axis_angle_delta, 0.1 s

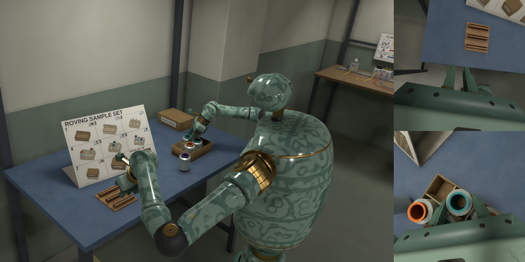R 573 -376 74, 45 28 -85, 52 -85 0, 56. L 490 298 167, 47 -17 -87, -34 -94 0, 18. Base. Camera -126 1135 937, 36 -83 -44, -90 -43 9

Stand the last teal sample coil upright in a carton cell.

right position: -0.1 0.0 -0.8; rotation: -0.96 0.05 -0.28 0.1; gripper: 7.1
left position: 0.0 0.0 0.0
base: 0.0 0.0 0.0
